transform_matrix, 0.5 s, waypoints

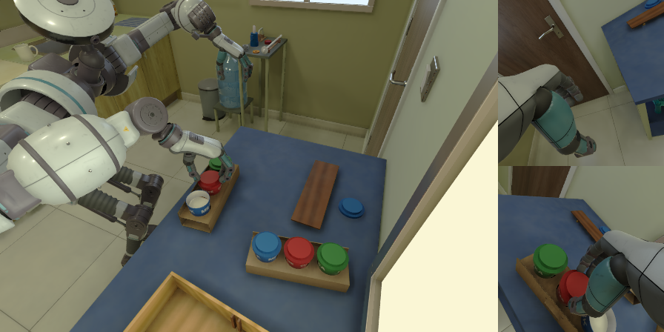R 581 -315 102, 1 1 -100, 99 11 1, 52, tips 21 19 153, 30 91 154, 5 93 154. L 619 225 166, 0 1 -100, -99 16 0, 80, tips 21 -7 153, 30 -108 155, 6 -108 154. Camera 725 -859 631, -4 74 -67, 100 3 -3
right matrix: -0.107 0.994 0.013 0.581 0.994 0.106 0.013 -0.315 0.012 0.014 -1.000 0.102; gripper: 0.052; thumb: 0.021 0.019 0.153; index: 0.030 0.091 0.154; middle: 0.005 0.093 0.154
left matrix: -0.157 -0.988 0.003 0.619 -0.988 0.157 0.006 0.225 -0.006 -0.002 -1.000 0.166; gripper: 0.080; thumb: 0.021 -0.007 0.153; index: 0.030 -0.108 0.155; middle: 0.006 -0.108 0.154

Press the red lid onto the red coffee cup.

right matrix: -0.106 0.994 0.014 0.582 0.994 0.106 0.013 -0.315 0.012 0.015 -1.000 0.101; gripper: 0.053; thumb: 0.022 0.019 0.153; index: 0.030 0.092 0.154; middle: 0.005 0.094 0.154
left gripper: 0.081
